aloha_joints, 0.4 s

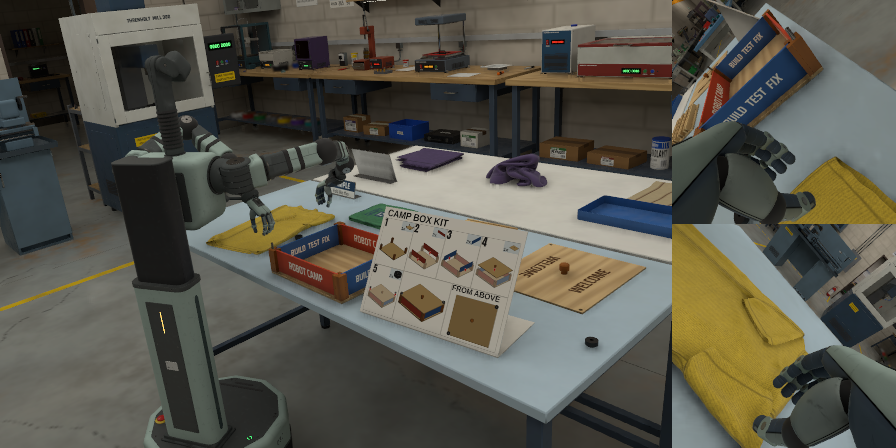R joints 98 46 64 67 39 -43 -117, 570 -259 878, -5 11 -99, 40 91 8, 31, tips 13 17 104, 18 61 105, 3 61 105, -10 62 102. L joints 112 -5 62 113 20 -5 -72, 259 -144 876, -7 7 -100, 24 97 5, 31, tips 13 -17 105, 18 -61 106, 3 -61 105, -11 -62 102. Torso joints 706. Base. Camera -1483 -1239 1613, 85 39 -34, 38 -92 -10
[1.958, -0.083, 1.087, 1.977, 0.350, -0.085, -1.257, 0.39, 0.013, -0.017, 0.105, 0.018, -0.061, 0.106, 0.003, -0.061, 0.105, -0.011, -0.062, 0.102, 1.716, 0.812, 1.114, 1.167, 0.679, -0.744, -2.035, 0.39, 0.013, 0.017, 0.104, 0.018, 0.061, 0.105, 0.003, 0.061, 0.105, -0.010, 0.062, 0.102, 0.706, 0.000, 0.000, 0.000]

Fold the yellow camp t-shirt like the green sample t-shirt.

[1.857, -0.161, 1.004, 1.904, 0.307, -0.051, -1.343, 0.39, 0.013, -0.017, 0.105, 0.018, -0.061, 0.106, 0.003, -0.062, 0.105, -0.011, -0.062, 0.102, 1.598, 0.761, 1.093, 1.046, 0.570, -0.796, -2.070, 0.39, 0.013, 0.018, 0.104, 0.018, 0.061, 0.105, 0.003, 0.062, 0.105, -0.010, 0.062, 0.102, 0.706, 0.000, 0.000, 0.000]
